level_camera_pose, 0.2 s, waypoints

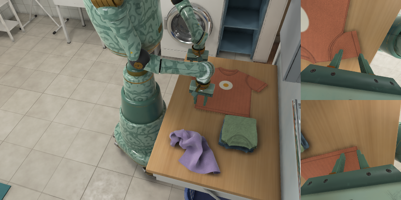R 188 948 854, -1 100 0, -95 -1 32, 36. L 202 947 1107, 0 100 -1, -97 0 25, 48. Base. Camera 1790, -5 73 68, 100 6 0
R547737463499600500405499532036 L550737527500600499403500525048 B500500500

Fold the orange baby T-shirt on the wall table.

R548739465499600500404499529036 L550738527500600499404500528048
